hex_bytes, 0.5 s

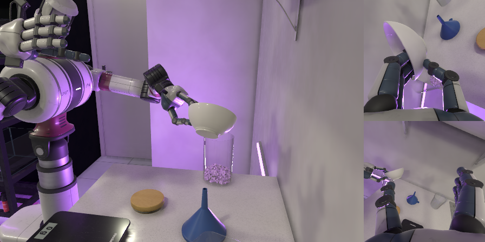R -234 22 625, 100 9 2, 5 -40 -92, 126, tips 0 -75 145, 23 74 147, 0 74 147, -23 74 147. L 28 258 848, 51 49 -70, -68 73 2, 0, tips 0 5 142, 23 -15 147, 0 -10 146, -23 -15 145. Camera 487, 0 29 96, 100 0 0

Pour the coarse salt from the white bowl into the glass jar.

8008008008008008000008008008008008008008008008008008008007927BE7B382FA5145CFFF800800800800800800800800800800800800
